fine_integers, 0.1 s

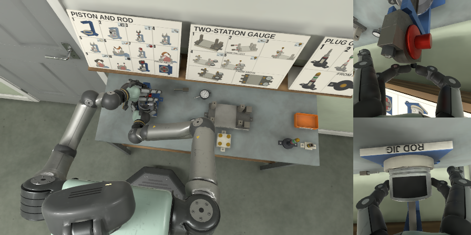R 561 60 57, 87 0 -50, 0 100 0, 77, tips 0 -52 145, 23 78 145, 0 43 145, -23 77 145. L 599 52 221, 62 -41 -67, 51 86 -5, 7, tips 0 15 129, 23 -89 140, 0 -9 131, -23 -88 141. Base. Camera 156 -157 1307, 27 3 -96, 12 -99 0
56085,5971,5665,11,20891,-54,7703,0,-5180,14480,2303,7783,14533,0,4294,14498,-2303,7729,14518,59874,5247,22098,5847,22512,-3341,681,0,1530,12930,2303,-8862,14032,0,-921,13116,-2303,-8822,14058,0,0,0

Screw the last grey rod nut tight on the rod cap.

56051,5979,5674,3,20893,-59,6193,0,-3788,14481,2303,7839,14502,0,2266,14154,-2303,7804,14530,59959,5216,21993,9196,21724,-4872,0,0,856,12578,2303,-8922,14004,0,96,12510,-2303,-8832,13982,-1,-4,3
